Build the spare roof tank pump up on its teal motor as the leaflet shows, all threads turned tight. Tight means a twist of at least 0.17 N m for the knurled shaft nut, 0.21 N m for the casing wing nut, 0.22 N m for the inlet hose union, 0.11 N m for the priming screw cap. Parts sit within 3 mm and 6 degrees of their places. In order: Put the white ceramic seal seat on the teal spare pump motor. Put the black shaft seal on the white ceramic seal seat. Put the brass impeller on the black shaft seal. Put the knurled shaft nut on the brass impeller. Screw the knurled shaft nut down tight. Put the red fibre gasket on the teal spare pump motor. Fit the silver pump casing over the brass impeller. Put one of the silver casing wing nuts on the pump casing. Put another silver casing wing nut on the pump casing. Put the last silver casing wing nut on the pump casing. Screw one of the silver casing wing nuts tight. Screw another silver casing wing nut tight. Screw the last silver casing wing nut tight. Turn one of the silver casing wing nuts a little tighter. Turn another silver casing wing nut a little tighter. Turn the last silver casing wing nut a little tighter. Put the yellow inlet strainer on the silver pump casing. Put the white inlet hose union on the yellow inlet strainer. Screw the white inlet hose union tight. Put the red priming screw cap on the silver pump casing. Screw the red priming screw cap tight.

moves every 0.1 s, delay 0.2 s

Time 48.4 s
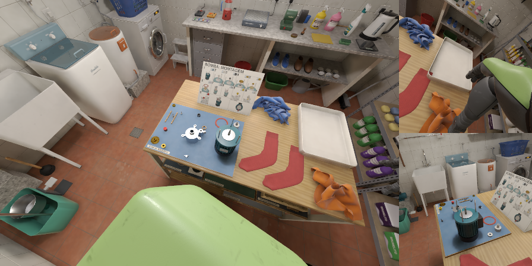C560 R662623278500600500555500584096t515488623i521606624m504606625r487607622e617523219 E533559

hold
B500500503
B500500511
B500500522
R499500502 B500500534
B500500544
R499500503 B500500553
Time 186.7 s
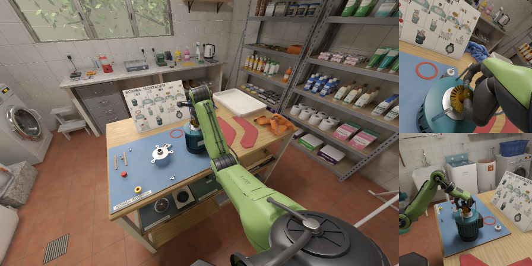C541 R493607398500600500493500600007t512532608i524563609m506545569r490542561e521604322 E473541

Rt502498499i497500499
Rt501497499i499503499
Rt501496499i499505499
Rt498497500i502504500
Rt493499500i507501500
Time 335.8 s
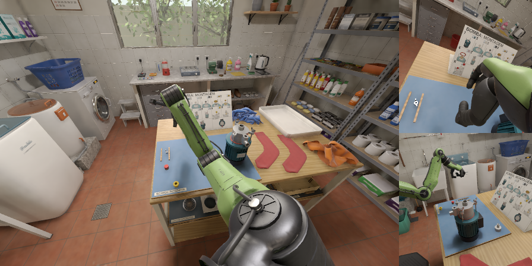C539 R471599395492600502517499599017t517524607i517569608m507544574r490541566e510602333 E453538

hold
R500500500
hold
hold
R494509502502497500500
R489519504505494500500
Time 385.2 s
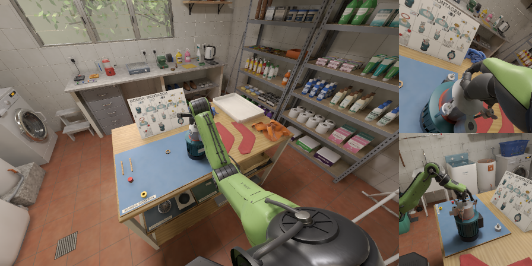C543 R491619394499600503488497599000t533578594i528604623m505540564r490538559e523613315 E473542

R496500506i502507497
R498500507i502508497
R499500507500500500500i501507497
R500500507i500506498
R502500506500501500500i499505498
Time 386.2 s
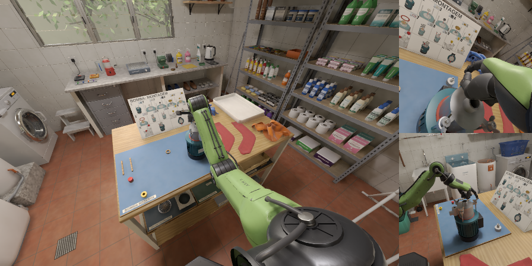C543 R490619399500600504487496599000t533578594i531612620m505540564r490538559e521609317 E473542

R506500501500502500500i497499501
R507500500500502500500
R507501499500502500500i497501500
R507501498500502500500i497500500
R507500496500502500500
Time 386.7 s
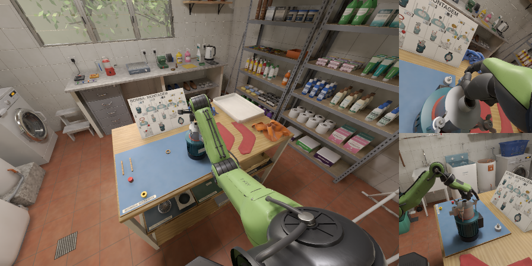C543 R492619400500600504490496599000t533578594i530612621m505540564r490538559e523609318 E473542

R507500495499502500500
R506501495499502500500i498498501
R505501494i498496501
R503501493500501500500
R501501493i498494502
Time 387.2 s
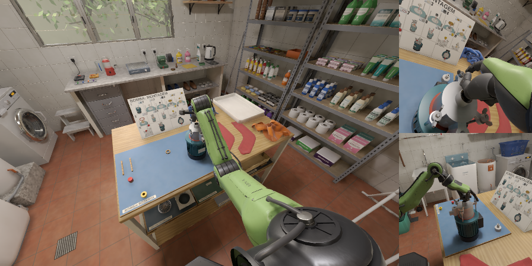C543 R495619398500600504492496600000t533578594i529615620m505540564r490538559e525610317 E473542

Ri499493502
R500500498i500493502
Ri500493502
Ri500493502
Ri501493502
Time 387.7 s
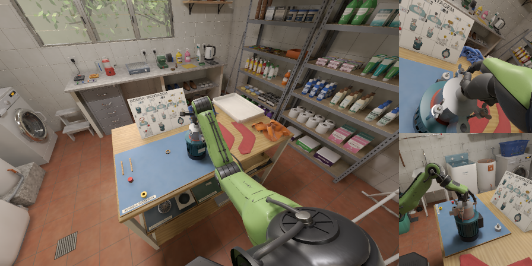C543 R495619396500600504493496600000t533578594i527611620m505540564r490538559e525612316 E473542

Ri501493502
Ri501494502
hold
R499500498i501496502
R499500496
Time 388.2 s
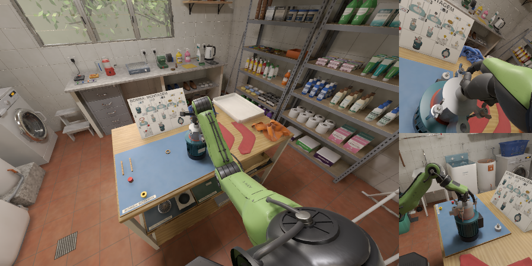C543 R495619396500600503493497600000t533578594i528606622m505540564r490538559e525612316 E473542

R498500494500499500500i501498501
R497499494i501500500
R496499495500499500500i502502500
R494500496500498500500i502504499
R493500497
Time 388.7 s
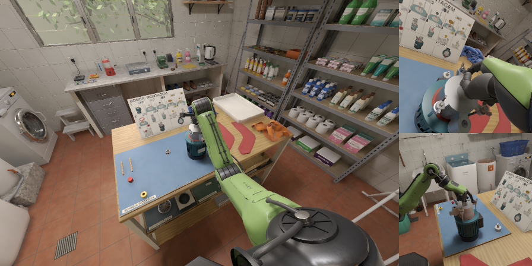C543 R495619395500600503493497600000t533578594i528604623m505540564r490538559e525613315 E473542

R493500498500498500500
R494499500500498500500i502503499
R493499501500497500500i503504499
R493499501
R493499502500498500500
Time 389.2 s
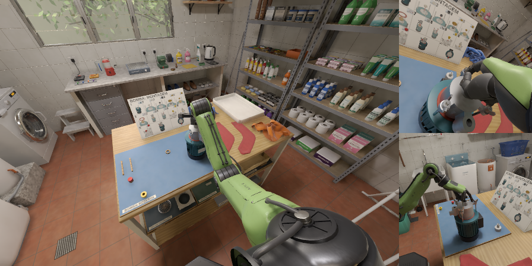C543 R493619393499600503491497599000t533578594i528607623m505540564r490538559e524613314 E473542

R492499504501498500500i503504498
R493499505501498500500i504506497
R494500505
R495500506500499500500i502504498
R496500507i501505498
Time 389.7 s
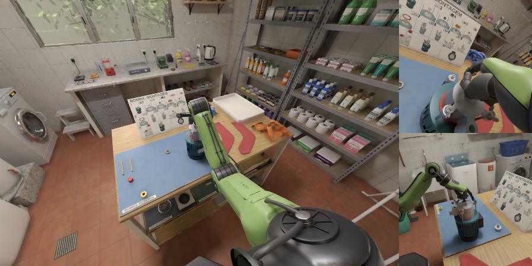C543 R490619395499600503487497599000t533578594i529608622m505540564r490538559e522612315 E473542

R498500507
R500500507
R502500506i499504498
R503500506500501500500
R504500505i498503498
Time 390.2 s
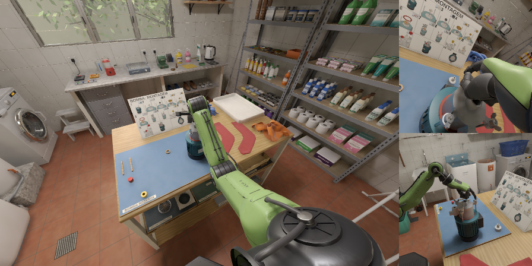C543 R489619398499600503486497599000t533578594i531611621m505540564r490538559e521610316 E473542

R505500504500502500500i498501499
R505500503i497500500
R506500503500502500500
R506500502500502500500
R507500500500502500500i497500500
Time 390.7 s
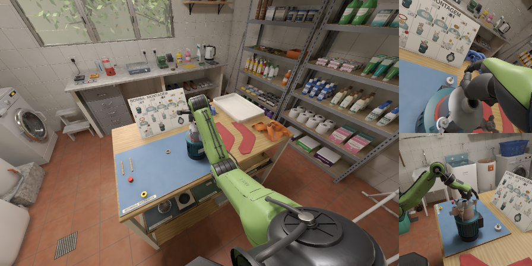C543 R491619400500600503488497599000t533578594i530612620m505540564r490538559e522609318 E473542

R507500499500502500500i497499500
R507500498500502500500
R507500497500502500500
R507500495500502500500i497499501
R507500494500502500500
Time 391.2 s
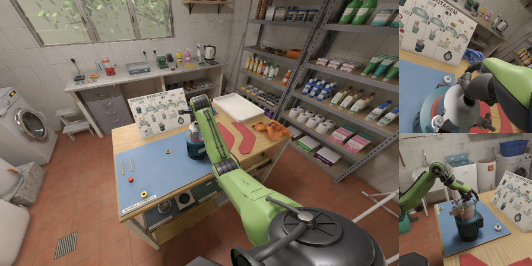C543 R493619400500600503491497600000t533578594i530612620m505540564r490538559e523610317 E473542

R505501494i497498501
R504501493500501500500i498496502
R502501493i498495502
R501501493
R499500493i499493503
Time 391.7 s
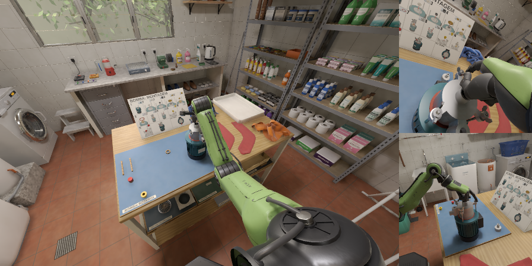C543 R495619397500600504493496600000t533578594i528614619m505540564r490538559e525611316 E473542

R498500493i500493503
R497500495500499500500i501493503
hold
hold
Ri503498501
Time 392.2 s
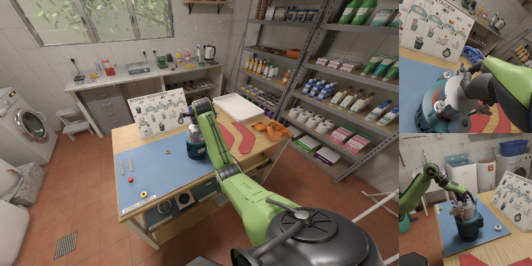C543 R495619394500600504493496600000t533578594i526609622m505540564r490538559e526613315 E473542

Ri503498500
R498500499i503498500
R497500497500499500500i503498500
R495500496500498500500i503500500
R494500497i503501500
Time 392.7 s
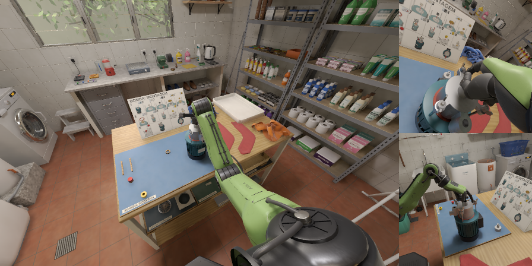C543 R495619394500600504493496600000t533578594i527607622m505540564r490538559e525613315 E473542

R494500498500498500500
R493500499500498500500i502501499
R492499501500497500500i502501499
R492499502
R492499503500498500500
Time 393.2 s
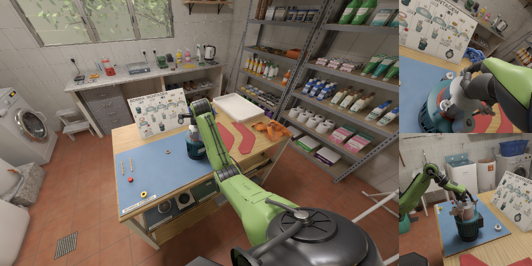C543 R493619393499600504490496599000t533578594i528608622m505540564r490538559e524614314 E473542

R492500503500498500500i503502499
R493500505500498500500
R495500506
R496500506500499500500i502505499
R498500506
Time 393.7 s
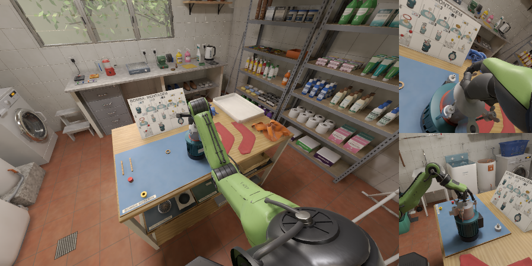C543 R490619395499600503487497599000t533578594i530607622m505540564r490538559e522612315 E473542

R499500507i501506498
R500499507
R501500507i499505498
R503500506500501500500i499505498
R504500505
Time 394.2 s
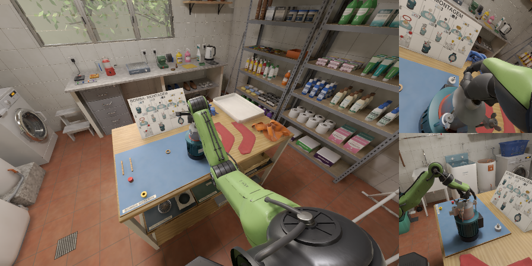C543 R489619398499600503486497599000t533578594i531608622m505540564r490538559e521610316 E473542

R505500504500502500500i498503498
R505500503i498502499
R506500502500502500500
R506500501i497501500
R507500500500502500500
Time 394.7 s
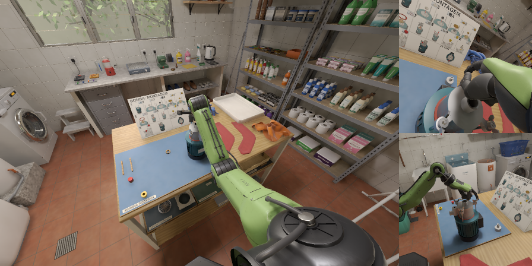C543 R491619400500600503488497599000t533578594i531611620m505540564r490538559e522609318 E473542

R507500499500502500500i497500500
R508500497500502500500
R508500496500502500500i497499501
R507500495500502500500i496498501
R506501494500502500500
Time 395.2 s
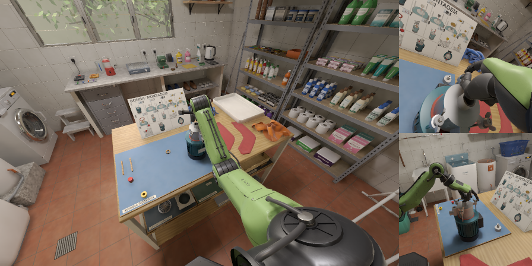C543 R493619400500600503491497600000t533578594i530613620m505540564r490538559e524610317 E473542

R505501494i497495502
R503501493i498494502
R501501493
R500501492i499493503
R499501492
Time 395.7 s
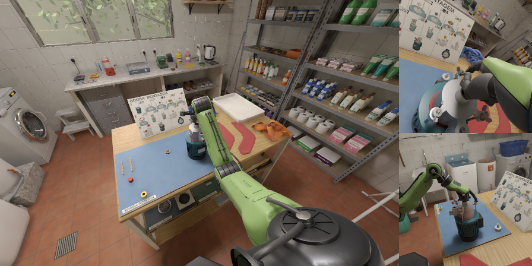C543 R495619397500600504493496600000t533578594i528613620m505540564r490538559e525612316 E473542

R498501492i500493503
R497501493500499500500i501493503
R495501494500498500500
R493501495
R493501496499498500500
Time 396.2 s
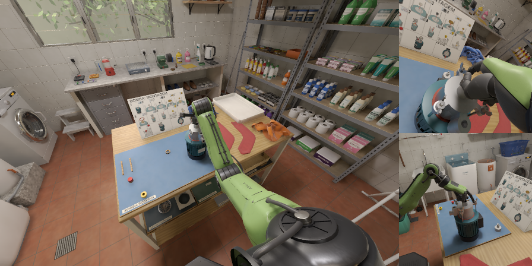C543 R495619394500600504493496600000t533578594i526610622m505540564r490538559e526613314 E473542

Ri503496501
hold
Ri504497500
hold
R498500498i505500500
